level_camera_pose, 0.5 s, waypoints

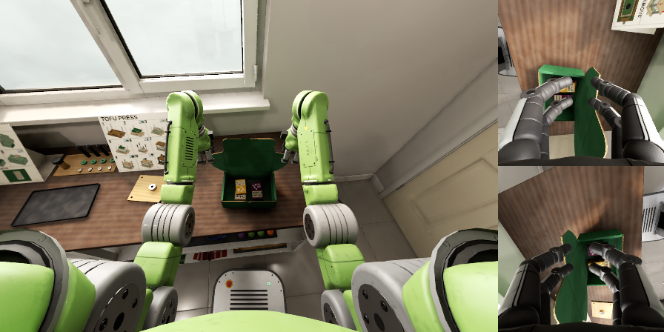R 157 536 440, -4 99 14, -15 13 -98, 27, tips 18 -21 147, 18 21 147, -18 21 146, -18 -21 147. L -164 538 442, 4 99 14, -15 -13 98, 27, tips 19 22 147, 18 -21 147, -18 -21 147, -18 20 147. Base. Head 0 54. Camera 796, 0 81 59, 100 0 0
R539634360496599514485513402027t500500500i500500500m500500500r500500500 L459634360504599514485487598027t500500500i500500500m500500500r500500500 B500500500 E500500

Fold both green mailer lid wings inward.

R538635371490599501499501400027t500500501 L460635372510599501501499600027
